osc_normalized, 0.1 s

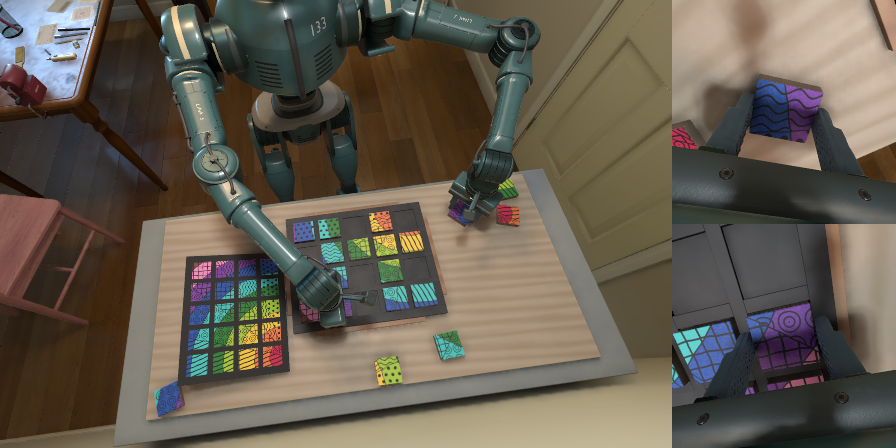R 630 -48 39, 2 17 -99, 99 -15 -1, 56. L 481 339 31, 1 1 -100, -84 -55 -1, 54. Base. Camera 768 -62 820, -40 7 -91, 27 96 -4

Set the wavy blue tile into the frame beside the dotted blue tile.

[0.000, 0.000, 0.000, 0.000, 0.000, 0.000, -0.24, 0.003, 0.000, 0.004, 0.000, 0.000, 0.000, 0.12, 0.000, 0.000, 0.000]
